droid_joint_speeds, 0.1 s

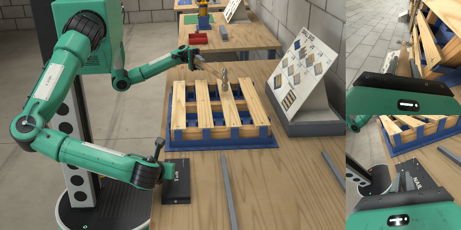R joints -32 53 22 91 -58 83 -101, 353 -493 43, 22 86 -46, 97 -25 0, 14. L joints -3 9 13 112 95 -75 22, 505 184 163, 41 -91 0, 0 0 -100, 32. Torso joints 644. Base. Camera 449 -1526 749, -5 89 -45, 100 3 -6

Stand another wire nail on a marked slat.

[0.00, 0.00, 0.00, 0.00, 0.00, 0.00, 0.00, 0.87, 0.00, 0.00, 0.00, 0.01, 0.00, 0.00, 0.01, 0.80, 0.000, 0.000, 0.000, 0.00]
